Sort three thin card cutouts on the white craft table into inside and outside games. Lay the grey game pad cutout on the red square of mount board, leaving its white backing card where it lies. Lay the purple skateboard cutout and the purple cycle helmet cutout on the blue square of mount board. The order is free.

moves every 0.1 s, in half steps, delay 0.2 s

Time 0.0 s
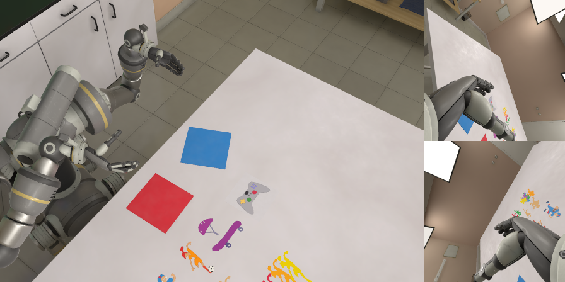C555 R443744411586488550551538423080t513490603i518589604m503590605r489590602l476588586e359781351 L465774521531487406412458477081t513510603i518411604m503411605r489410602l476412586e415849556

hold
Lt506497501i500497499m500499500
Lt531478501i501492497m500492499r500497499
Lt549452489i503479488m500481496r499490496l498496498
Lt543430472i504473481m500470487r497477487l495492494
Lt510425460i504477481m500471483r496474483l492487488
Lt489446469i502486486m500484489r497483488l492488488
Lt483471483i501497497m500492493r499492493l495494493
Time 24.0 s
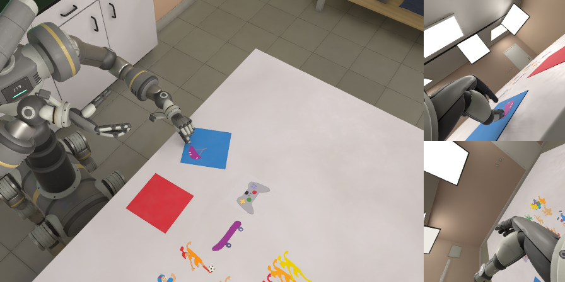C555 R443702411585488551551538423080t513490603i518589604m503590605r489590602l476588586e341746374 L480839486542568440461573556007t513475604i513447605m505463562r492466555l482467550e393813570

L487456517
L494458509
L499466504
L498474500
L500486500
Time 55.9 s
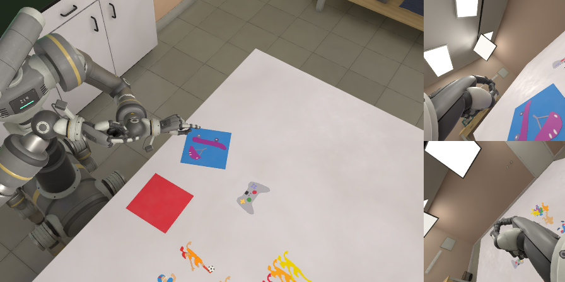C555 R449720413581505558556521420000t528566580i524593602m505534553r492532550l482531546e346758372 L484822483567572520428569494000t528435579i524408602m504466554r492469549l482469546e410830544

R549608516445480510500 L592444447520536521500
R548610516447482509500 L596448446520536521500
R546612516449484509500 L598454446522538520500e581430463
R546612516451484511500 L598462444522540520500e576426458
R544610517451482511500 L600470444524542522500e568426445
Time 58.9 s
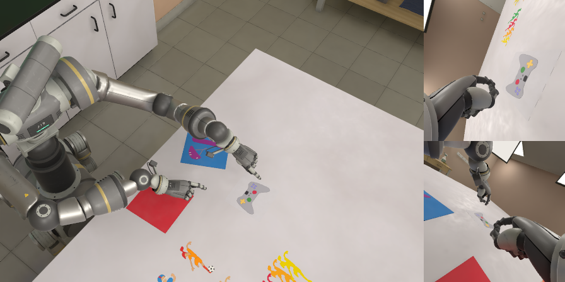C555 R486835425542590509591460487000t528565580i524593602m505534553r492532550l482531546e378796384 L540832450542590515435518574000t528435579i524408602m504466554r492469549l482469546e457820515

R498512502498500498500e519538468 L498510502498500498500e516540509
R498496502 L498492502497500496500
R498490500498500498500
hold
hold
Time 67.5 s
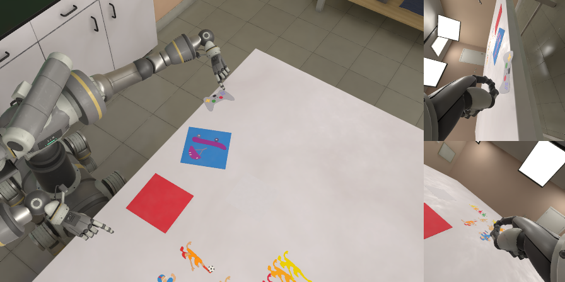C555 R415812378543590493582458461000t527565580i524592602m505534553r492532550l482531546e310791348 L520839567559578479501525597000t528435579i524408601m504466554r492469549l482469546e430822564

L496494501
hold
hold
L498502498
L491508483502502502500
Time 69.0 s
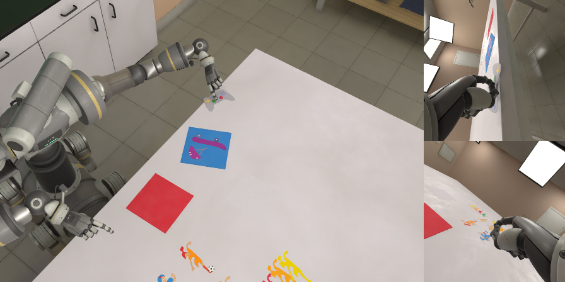C555 R415812378543590493582458461000t527565580i524592602m505534553r492532550l482531546e310791348 L513847559557580482506518598000t528435579i524407601m504466554r492469549l482469546e422831563

L495502505
L493502505
L493502505i502503501
L495502505
L498500502
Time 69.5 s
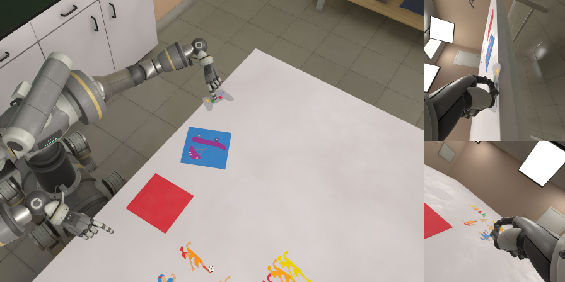C555 R415812378543590493582458461000t527565580i524592602m505534553r492532550l482531546e310791348 L511847560557580482506518598000t528435579i523406601m504466554r492469549l482469546e421831563

L500496502i502504502
L500490502
L498478502500498500500
L496468503496496499500i500501500
L491464504487492496500i499498499
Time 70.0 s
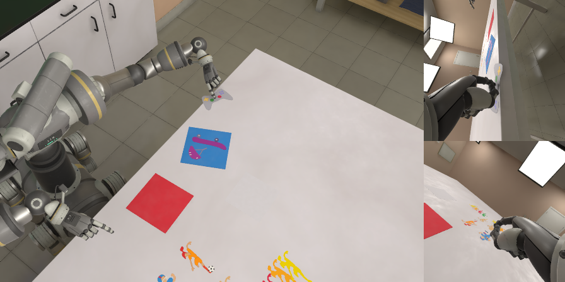C555 R415812378543590493582458461000t527565580i524592602m505534553r492532550l482531546e310791348 L511845560556581482505518598000t528435579i525409603m504466554r492469549l482469546e421831563

L485466507479488494500
L485472509481488495500
L487478506487492498500
L492488503
hold
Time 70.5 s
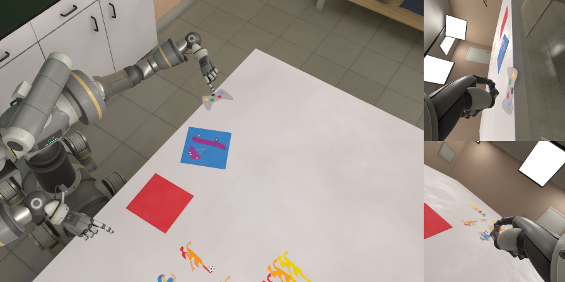C555 R415812378543590493582458461000t527565580i524592602m505534553r492532550l482531546e310791348 L508837562561576477498531595000t528435579i524408602m504466554r492469549l482469546e418833563

L500500500
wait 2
Lt499505506i498500500
Lt497524520i494501501m501499503r500499501
Lt492549526i491502501m501499504r500499503l500500501
Lt489564519i492503502m501498507r500498505l501500501
Lt488554506i494503501l500499503
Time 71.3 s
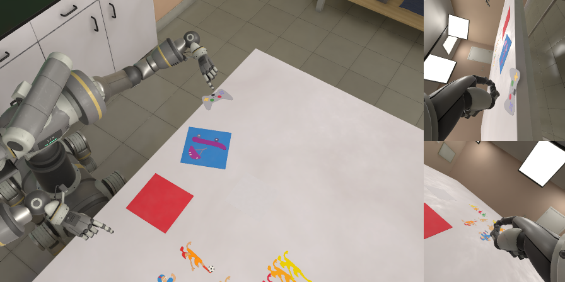C555 R415812378543590493582458461000t527565580i524592602m505534553r492532550l482531546e310791348 L507836562561576476497532595000t527440586i522408602m505466554r492469549l482469546e417833563

Lt491534498m500498504
Lm500499502l500499502
Lt498506498r500500501l501499502
hold
hold
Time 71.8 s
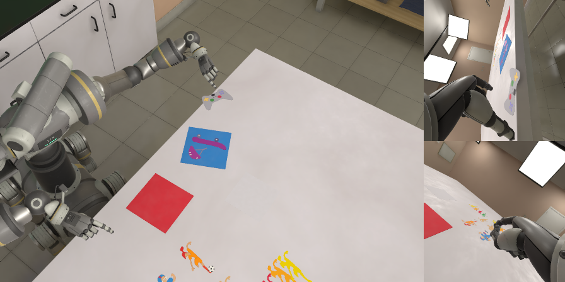C555 R415812378543590493582458461000t527565580i524592602m505534553r492532550l482531546e310791348 L507836562561576476497532595058t513508604i513411604m505464562r492467554l482468549e417833563

hold
L479498498489492496500t500494501i500506501
L456496494476484492500t500490501i500510501e446548483
L435500487461476489500t500488501i500512501e423572465
L425506481453470488500t500488500i500511500e412590438
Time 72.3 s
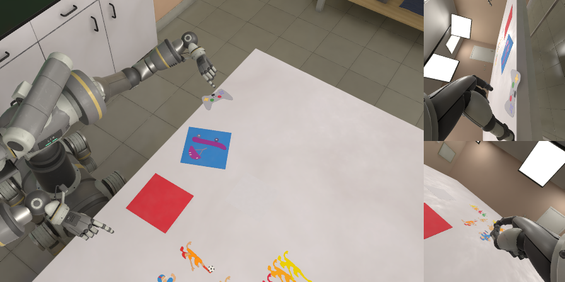C555 R415812378543590493582458461000t527565580i524592602m505534553r492532550l482531546e310791348 L505835562563573475494537593056t513507604i513415605m505464562r492467555l482467550e415835563

L423518477447466487500t500489500i500511500
L430524474445464485500t500488500i500511500
L444530473442464484500t500488500i500511500
L459534475442464484500t500489500i500511500
L476536478444464483500t500491500i500511500
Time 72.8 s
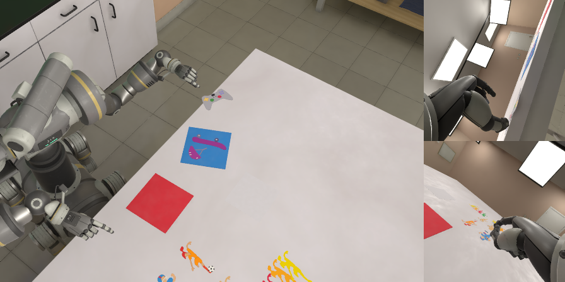C555 R415812378543590493582458461000t527565580i524592602m505534553r492532550l482531546e310791347 L487838556580551468478575563028t513489604i513433605m505464562r492467555l482467550e394858545

L490534479445464485500t500492500i500504500
L505528483451468486500t500498500i500504500
L516522487459474489500t500497500e538516394
L530514489477484494500t500497499i500505499l500500499e549506430
L541508489t501484495i502516495m500500498r500499498l500500498e540500473
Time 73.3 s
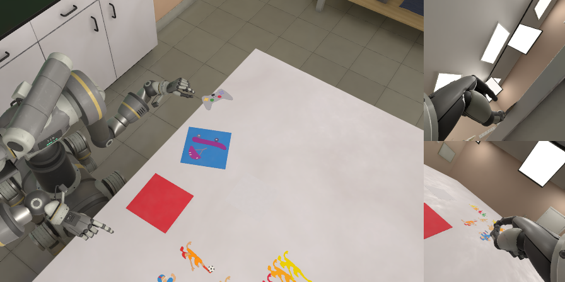C555 R415812378543590493582458461000t527565580i524592602m505534553r492532550l482531546e310791347 L483845551594525477478597512012t513478604i513444605m505464562r492467555l482467550e388871511

L537502493t500499500i499500500m500500501r500499500l500500499
L530502495t501492498i501506498m500500499r500499500
L525500493t500507503i499492503m500500501r500500501l500500501
L521500494
L514500498t499506502
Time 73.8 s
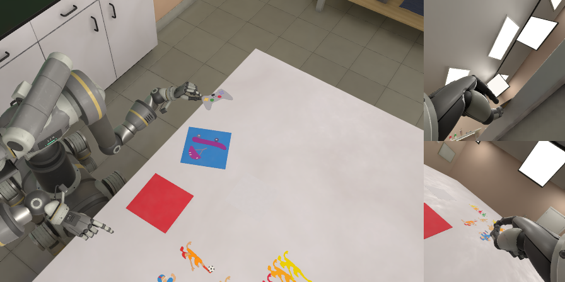C555 R415812378543590493582458461000t527565580i524592602m505534553r492532550l482531546e310791348 L492847549596522480479598505000t513470603i514452603m506464562r492466555l482467549e397871502

hold
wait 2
Lt500494500i500505500
Lt500493500i500506500
Li500507500
Lt500494500i501507500
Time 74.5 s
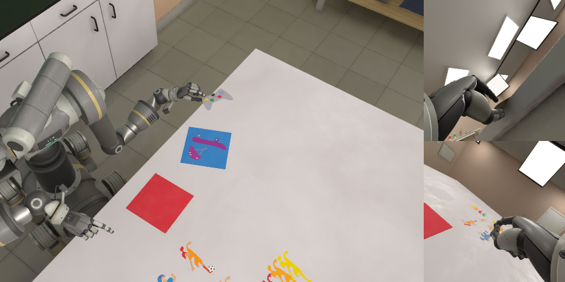C555 R415812378543590493582458461000t527565580i524592602m505534553r492532550l482531546e310791348 L495847548595522480479598505007t513475605i513447606m506464562r492466555l482467550e399871502

Lt500494499i501507499
Lt500494500
Lt500495498i501506498
Lt500494498i501507498m500500498r500500498l500500498
Li501508498m500500497
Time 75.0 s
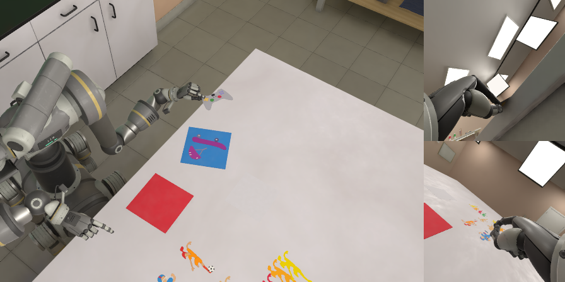C555 R415812378543590493582458461000t527565580i524592602m505534553r492532550l482531546e310791348 L495847548595522480479598505000t513467605i514455606m506464562r492466555l482467550e399871502

Lr500500498
Lm500500498r500500498l501499498
L500486500m500500498
L500460500r500499498
L500428498l500500499
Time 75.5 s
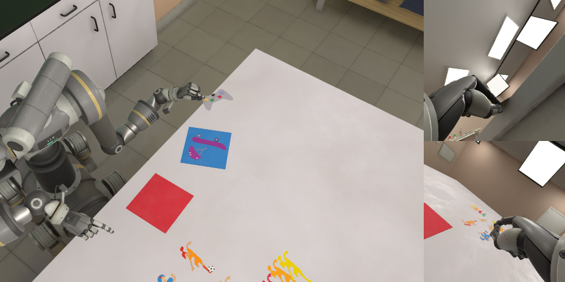C555 R415812378543590493582458461000t527565580i524592602m505534553r492532550l482531546e310791348 L495847548595522480479598505000t512467605i514456606m506464559r492466553l482467548e399871502

L499404496
L495394485500506502500
L489396461501514506500
L483410436504522509500
L475428417504532513500e488492549
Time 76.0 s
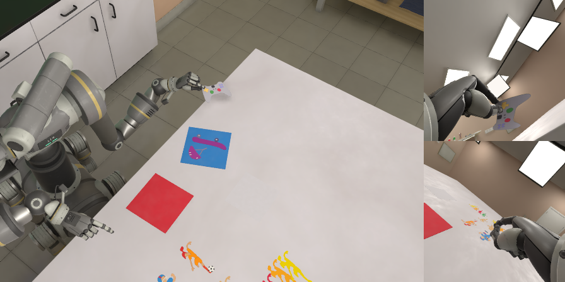C555 R415812378543590493582458461000t527565580i524592602m505534553r492532550l482531546e310791348 L494828547595523478478597505000t512467605i514456606m506464558r492465551l482466546e399871509

L473450405507540515500e492490546
L472464397507544517500e496488545
L471476393509548517500
L471488391511548514500
L471496391510548512500
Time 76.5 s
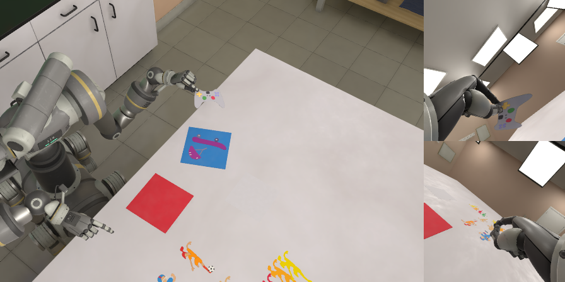C555 R415812378543590493582458461000t527565580i524592602m505534553r492532550l482531546e310791348 L488811524581536453469593518000t512467605i514456606m506464558r492465551l482466546e396868522

L471496391512550512500
L471496391512550512500
L470498389514548510500e546486520
Re500492500 L472498389514548508500e555484513
L472498387513548506500e565480511
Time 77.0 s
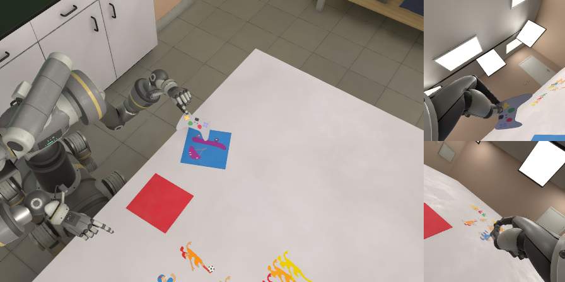C555 R415812378543590493582458461000t527565580i524592602m505534553r492532550l482531546e310791348 L479809494549550429471586541000t512467605i514456606m506464558r492465551l482466546e401864531

R500498500 L470498389513548506500e572478506
L470498388515546503500t501493498e579476496
L472500387513544502500
L473502391510544500500
L474506397510540500500
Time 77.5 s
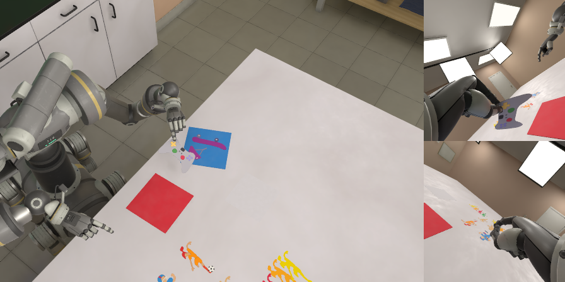C555 R415812378543590493582458461000t527565580i524592602m505534553r492532550l482531546e310790347 L470809464512562423490578561000t512467605i514456606m506464558r492465551l482466546e418859533

L477512405508534499500
L477522415504528499500
L479532425500522500500
L484544442500514500500
L492554467
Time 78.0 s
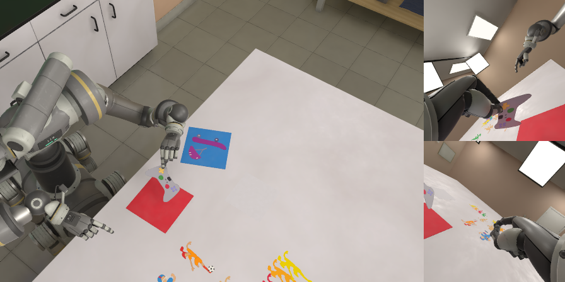C555 R415812378543590493582458461000t527565580i524592602m505534553r492532550l482531546e310790348 L462812437486569429512573568000t512467605i514456606m506464558r492465551l482466546e436854525

L498556490
L501552504
L502542512
L503536518
L506536521
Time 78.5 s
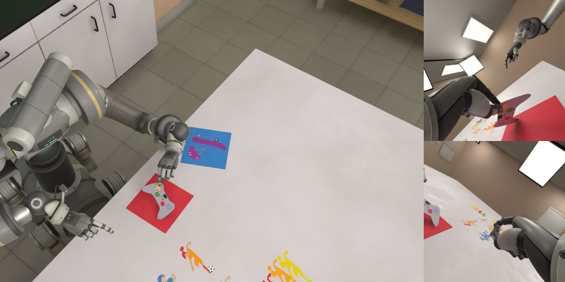C555 R415812378543590493582458461000t527565580i524592602m505534553r492532550l482531546e310790348 L459826430482569430516573567000t512467605i514456606m506464558r492465551l482466546e431858521

R503498506 L501500504500500500500
hold
hold
hold
hold
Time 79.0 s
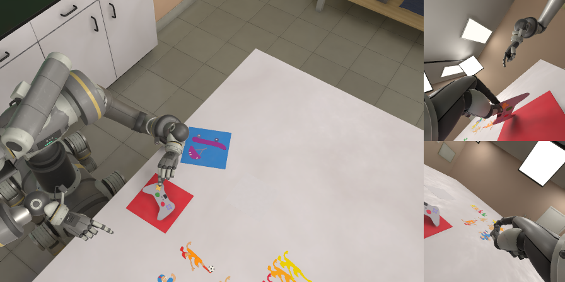C555 R415812378543590493582458460000t527565580i524592602m505534553r492532550l482531546e310790348 L459827431483569429518573566000t512467605i514456606m506464558r492465551l482466546e429858522

L502500502
L502492500
L502486500
L500482500
L498488500
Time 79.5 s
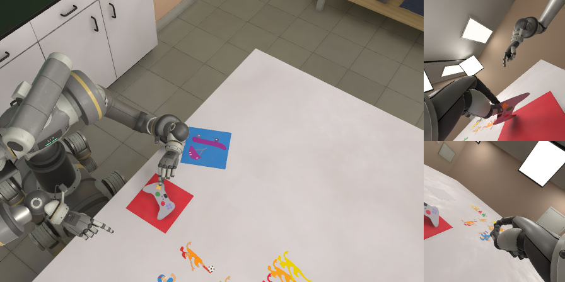C555 R415812378543590493582458461000t527565580i524592602m505534553r492532550l482531546e310790347 L460826431483568429517573566000t512467605i514456606m506464558r492465551l482466546e429858522

hold
hold
hold
L500500500
Le513482530
L500500500e530456564
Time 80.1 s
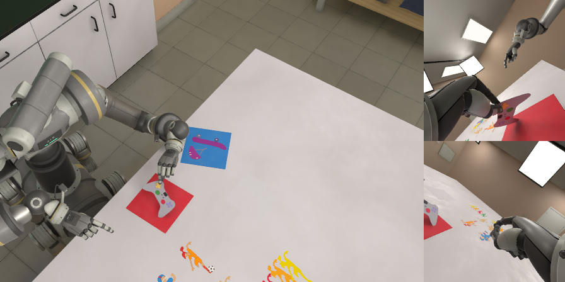C555 R415811378543590493582458461000t527565580i524592602m505534553r492532550l482531546e310790348 L460824431483568429518573566000t512467605i514456606m506464558r492465551l482466546e431857522

Le536438579
Le537428573
Le536424565
Le534422557
Le533422547
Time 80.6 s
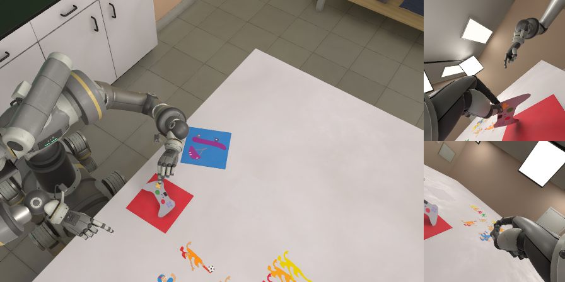C555 R415811378543590493582458461000t527565580i524592602m505534553r492532550l482531546e310790348 L459824431483569429518573566000t512467605i514456606m506464558r492465551l482466546e438846536

Le531424539
Le530426531
Le527428524
Le523432516
Le521438513
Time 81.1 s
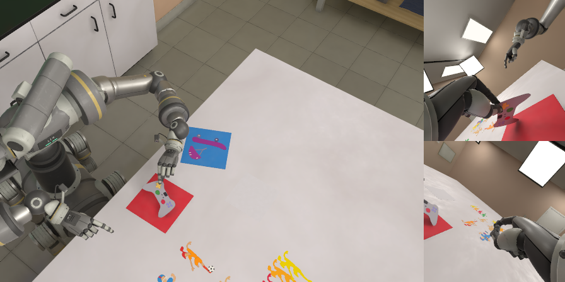C555 R415812378543590493582458461000t527565580i524592602m505534553r492532550l482531546e310790347 L460824431483569429517573566000t512467605i514456606m506464558r492465551l482466546e447825548

Le517444507
Le515452503
hold
hold
hold
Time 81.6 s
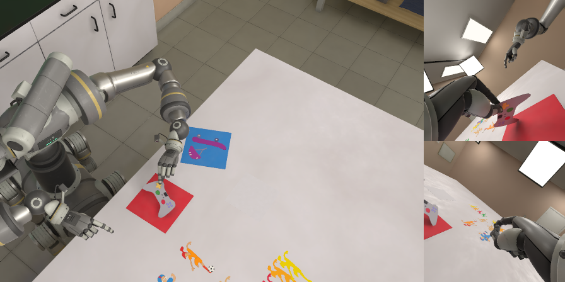C555 R415811378543590493582458461000t527565580i524592602m505534553r492532550l482531546e310790348 L459824431483569429517573566000t512467605i514456606m506464558r492465551l482466546e452809551

hold
hold
L501512504
L503526508e486532502
L504530511e479544506
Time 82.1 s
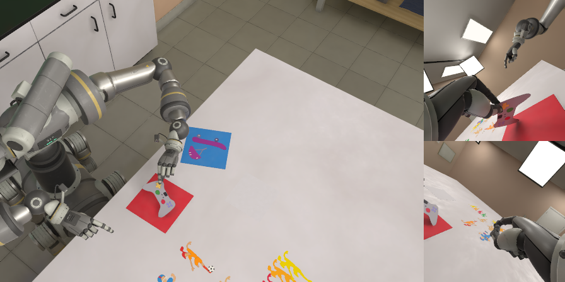C555 R415811378543590493582458461000t527565580i524592602m505534553r492532550l482531546e310790348 L459824431483568429518573566000t512467605i514456606m506464558r492465551l482466546e452808551

L502528514e477542506
L502526514e478536504
L504526511e482532501
L504524509500500502500e484528501
L503522508e486526499
